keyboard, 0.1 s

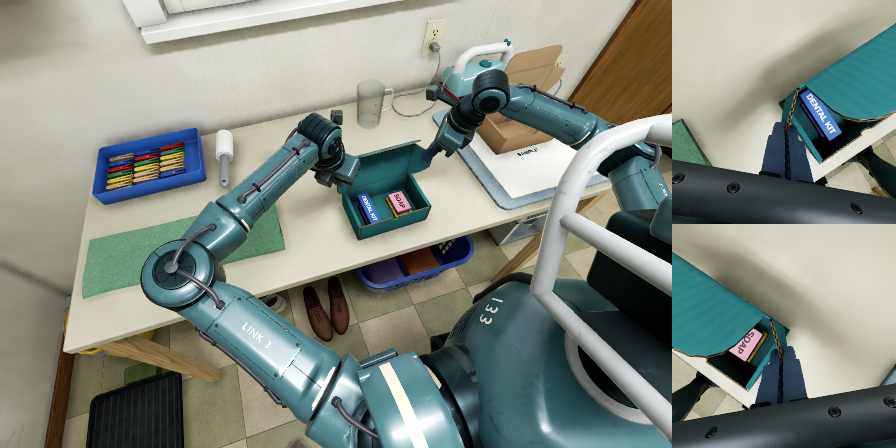R 217 552 558, -32 93 17, 43 -2 90, 2. L -6 549 477, 14 93 34, 89 2 -45, 2. Base. Camera 705, -2 84 54, 100 2 0

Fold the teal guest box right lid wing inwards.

R> a4 s5 e8 x2 L> d6 s1 q7 x2
